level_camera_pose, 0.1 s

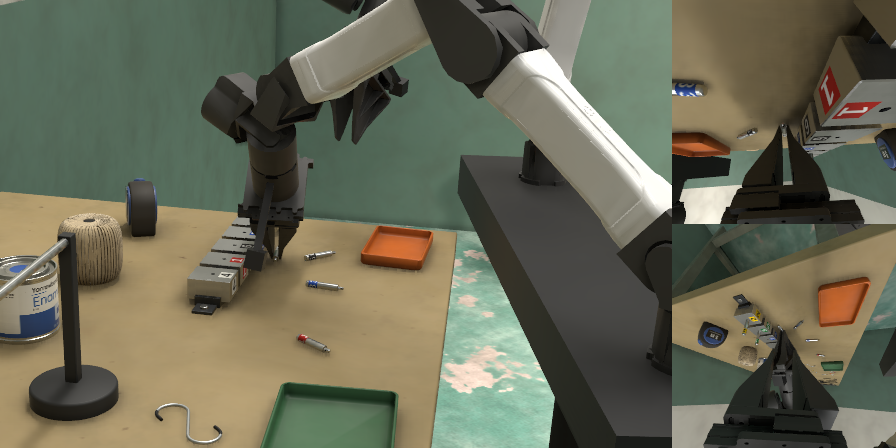R 31 322 1339, -35 78 -52, 83 1 -55, 25. L -58 447 1203, 3 77 63, -100 0 5, 7. Camera 461, 1 32 95, 100 -4 0
R508581585465578448583501445025 L485612551503577563400500505007

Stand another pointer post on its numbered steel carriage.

R508581585465578448583501445024 L486610550503578562400502503000
